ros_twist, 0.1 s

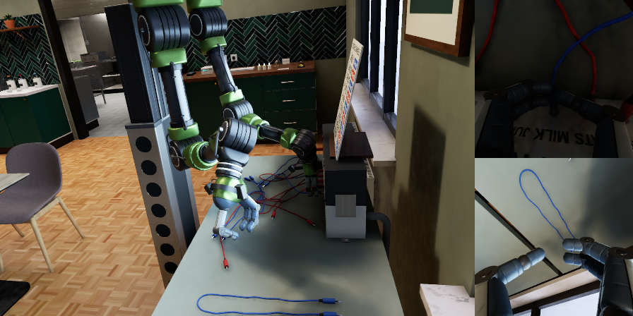R 320 -538 211, 15 -6 -99, 47 88 2, 24, tips 0 -21 129, 12 20 130, -12 20 131. L 482 0 31, 11 -11 -99, 10 99 -10, 4, tips 0 10 126, 12 -11 129, -12 -11 130. Base. Camera 510 -1214 679, -24 90 -36, 97 21 -11

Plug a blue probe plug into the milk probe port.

right_twist: {linear: {x: 0.000, y: 0.000, z: 0.000}, angular: {x: 0.00, y: 0.00, z: 0.00}}
right_gripper: {position: 0.025}
right_thumb: {thumb_x: 0.000, thumb_y: 0.000, thumb_z: 0.000}
right_index: {index_x: 0.000, index_y: 0.000, index_z: 0.000}
right_middle: {middle_x: 0.000, middle_y: 0.000, middle_z: 0.000}
left_twist: {linear: {x: 0.000, y: 0.000, z: 0.000}, angular: {x: 0.00, y: 0.00, z: 0.00}}
left_gripper: {position: 0.000}
left_thumb: {thumb_x: 0.000, thumb_y: 0.000, thumb_z: 0.000}
left_index: {index_x: 0.000, index_y: 0.000, index_z: 0.000}
left_middle: {middle_x: 0.000, middle_y: 0.000, middle_z: 0.000}
cmd_vel: {linear: {x: 0.000, y: 0.000}, angular: {z: 0.00}}
